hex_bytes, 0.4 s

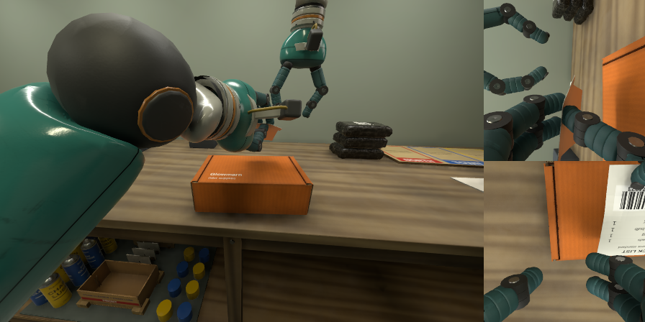R 122 34 388, -2 100 0, -100 -2 4, 37, tips 0 -27 145, 12 26 147, -12 27 147. L 41 55 311, 45 24 86, -2 97 -26, 0, tips 0 5 144, 12 -6 146, -12 -7 146. Base. Head -2 23. Camera 1056, 0 38 92, 100 0 0

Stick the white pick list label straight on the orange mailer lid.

81197A913800800800B4E8008008008008008008008008007C18B48B37368436A1FFF800800800800800800800800800800800800800800
